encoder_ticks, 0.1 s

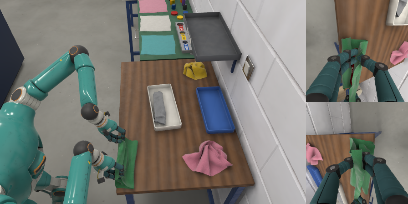R joints 114 59 -68 122 72 -92 -93, 518 -91 70, 46 0 -89, -89 0 -46, 0, tips 0 -7 146, 12 4 147, -12 5 148. L joints 141 61 -100 121 -99 70 91, 521 89 75, 46 0 -89, 89 -1 46, 0, tips 0 7 147, 12 -5 148, -12 -5 148. Torso joints 367. Base. Camera 641 -573 1045, 4 68 -74, 100 -6 -1
3347,2723,1276,3432,2868,1003,991,0,0,-7,146,12,4,147,-12,5,148,3655,2745,905,3423,926,2848,3086,0,0,7,147,12,-5,148,-12,-5,148,367,0,0,2048

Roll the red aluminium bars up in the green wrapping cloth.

3361,2716,1288,3359,2927,997,927,0,0,4,142,12,-3,144,-12,-3,144,3655,2744,920,3355,1000,2856,3001,0,0,-4,142,12,4,143,-12,5,144,367,0,0,2048
